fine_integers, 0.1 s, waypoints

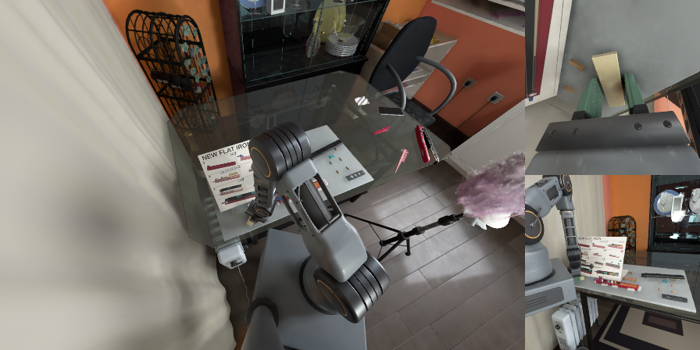R 271 276 31, 4 29 -96, -21 -93 -29, 36. Base. Head 12 58. Camera 7 181 828, 52 11 -85, 21 -98 0
27114,27625,3127,-28287,3033,-192,3562,0,0,0,2081,10127

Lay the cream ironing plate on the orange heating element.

27149,27625,3078,-28272,3035,-185,174,-58,0,-8,2048,10114
